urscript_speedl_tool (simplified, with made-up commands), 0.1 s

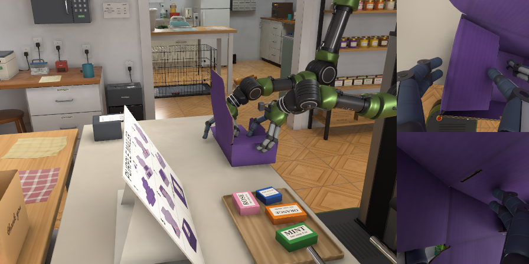R 73 519 1292, -31 78 -54, 88 1 -48, 96, tips 0 -57 146, 12 57 146, -12 54 147. L 193 466 1126, -54 84 -2, -28 -15 95, 78, tips 0 53 145, 12 -43 147, -12 -42 146. Base. Camera 545, 0 36 93, 100 1 0

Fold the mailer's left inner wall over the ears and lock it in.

right: speedl(in_tool([0.000, 0.003, -0.004, 0.00, 0.00, 0.00]), a=5)
right: rq_move(59)
right: set_thumb([0.000, 0.000, 0.000])
right: set_index([0.000, 0.000, 0.000])
right: set_middle([0.000, 0.000, 0.000])
left: speedl(in_tool([0.003, -0.007, 0.067, 0.33, 0.07, 0.27]), a=5)
left: rq_move(176)
left: set_thumb([0.000, -0.055, -0.011])
left: set_index([0.000, 0.036, -0.001])
left: set_middle([0.000, 0.036, -0.001])
set_base([0.000, 0.000, 0.00])
